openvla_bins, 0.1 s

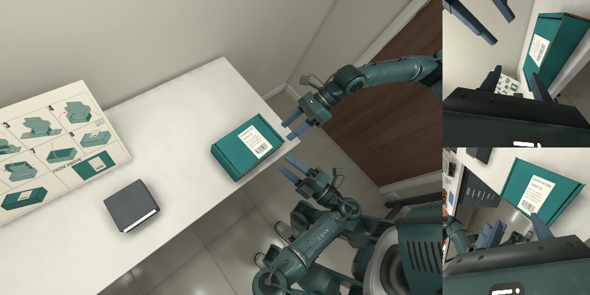R 213 -56 670, -62 61 49, -1 -64 77, 60. L 203 52 665, -73 -61 30, -7 51 86, 60. Base. Camera 750, 13 -40 -91

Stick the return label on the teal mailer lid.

done
